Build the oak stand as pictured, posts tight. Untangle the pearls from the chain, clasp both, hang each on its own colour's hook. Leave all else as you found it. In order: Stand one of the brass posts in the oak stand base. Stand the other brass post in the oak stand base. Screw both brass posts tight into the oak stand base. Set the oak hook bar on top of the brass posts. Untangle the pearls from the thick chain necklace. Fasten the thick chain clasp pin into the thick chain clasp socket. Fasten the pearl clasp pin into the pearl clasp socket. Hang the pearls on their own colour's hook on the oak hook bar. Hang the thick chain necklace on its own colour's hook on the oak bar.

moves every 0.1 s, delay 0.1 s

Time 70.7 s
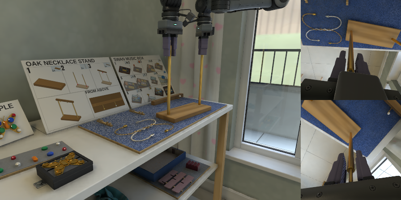C513 R563507503500600500493500600024e643444507 L520507464500600500574500567024e456399463

R500500500500458500500 L500500500500458500500
R500500499500449500500 L500500499500449500500
R500500500500447501500 L500500500500447500500
R500500500500448501500 L500500500500447500500
R500500499500448500500 L500500500500447500500
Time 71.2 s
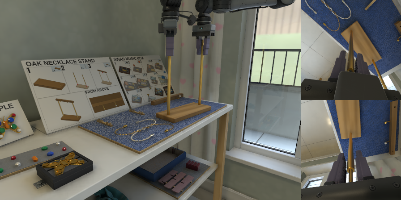C513 R563507503500600500421500561024e646443501 L520507464500600500499500600024e453405456

R500500501500447500500 L500500500500448500500
R500500500500451500500 L499500500500451500500
R500500499500470500500 L500501500500469500500
hold
R500500500500499500500 L500500500
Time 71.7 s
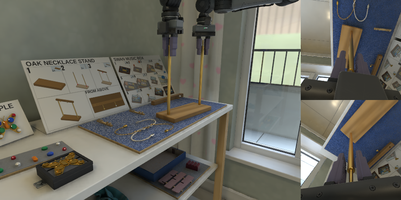C513 R562507503500600500401500488024e649441495 L520507464500600500429500570024e452412449

R500500500500500500476 L500500500500500501476
R500500500 L500500500
hold
hold
hold
